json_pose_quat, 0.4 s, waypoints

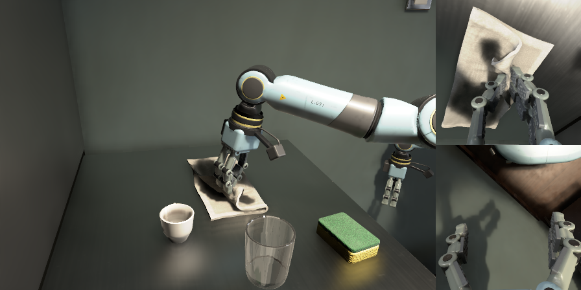R 288 -177 658, 0 0 -100, 0 100 0, 104. L 596 505 949, 19 10 -98, 33 93 16, 4. Camera 286 1052 1322, 48 -78 -40, -85 -53 2
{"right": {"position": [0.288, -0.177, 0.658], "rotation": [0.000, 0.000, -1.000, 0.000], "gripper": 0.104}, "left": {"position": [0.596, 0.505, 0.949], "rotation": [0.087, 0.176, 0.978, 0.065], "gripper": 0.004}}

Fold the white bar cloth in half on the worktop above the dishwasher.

{"left": {"position": [0.596, 0.507, 0.947], "rotation": [0.087, 0.177, 0.978, 0.066], "gripper": 0.000}}
